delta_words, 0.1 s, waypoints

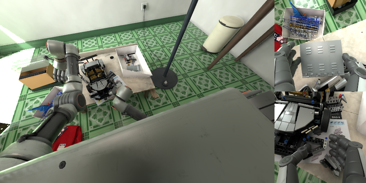R -181 622 381, -47 68 56, 73 -6 68, 45, tips 0 -33 145, 23 30 146, 0 30 146, -23 30 146. L -549 539 461, -42 91 0, 15 7 99, 119, tips 0 66 144, 23 -71 147, 0 -71 147, -23 -57 148. Base. Camera 659, 0 87 49, 100 0 0

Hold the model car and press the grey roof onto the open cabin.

R up 1 tipaway 1 open 1t500500500i500500500m500500500r500500500 L right 16 up 17 away 6 cw 10 close 14t500485502i500499501m500499501r500522501 B500500500
